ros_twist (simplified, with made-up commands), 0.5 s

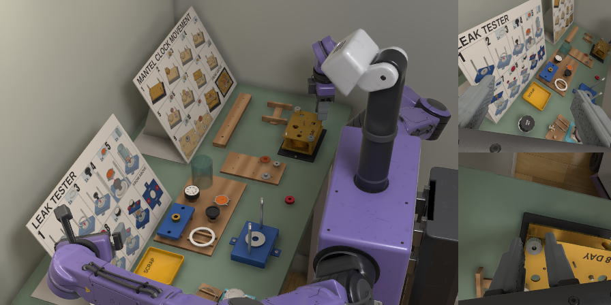R 223 -639 81, 0 1 -100, -29 96 1, 27. L 563 193 343, 19 -85 -50, -94 -30 16, 94. Base. Camera 51 1129 1461, 19 -73 -66, -97 -24 0

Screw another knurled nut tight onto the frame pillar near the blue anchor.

right_twist: {linear: {x: 0.000, y: 0.000, z: 0.000}, angular: {x: -0.01, y: -0.01, z: 2.04}}
right_gripper: {position: 0.027}
left_twist: {linear: {x: 0.000, y: 0.000, z: 0.000}, angular: {x: 0.00, y: 0.00, z: 0.00}}
left_gripper: {position: 0.094}
cmd_vel: {linear: {x: 0.000, y: 0.000}, angular: {z: 0.000}}
